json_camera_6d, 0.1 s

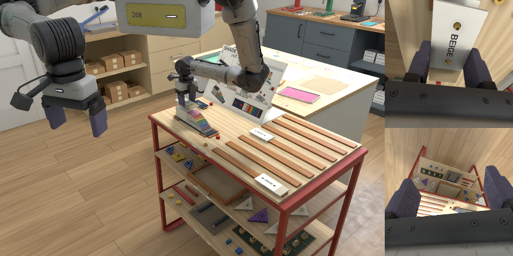R -235 -8 655, 3 86 51, -94 -15 31, 94. L -25 -125 1485, 2 86 51, 79 -32 52, 49. Base. Camera 757, -3 -86 -51
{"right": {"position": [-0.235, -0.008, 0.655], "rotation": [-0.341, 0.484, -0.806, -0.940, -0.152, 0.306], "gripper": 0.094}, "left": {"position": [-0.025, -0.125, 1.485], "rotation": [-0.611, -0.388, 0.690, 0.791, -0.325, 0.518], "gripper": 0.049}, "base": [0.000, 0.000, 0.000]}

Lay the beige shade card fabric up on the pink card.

{"right": {"position": [-0.235, -0.008, 0.655], "rotation": [-0.341, 0.484, -0.806, -0.940, -0.152, 0.306], "gripper": 0.094}, "left": {"position": [-0.025, -0.120, 1.488], "rotation": [-0.611, -0.388, 0.690, 0.791, -0.325, 0.518], "gripper": 0.039}, "base": [0.000, 0.000, 0.000]}
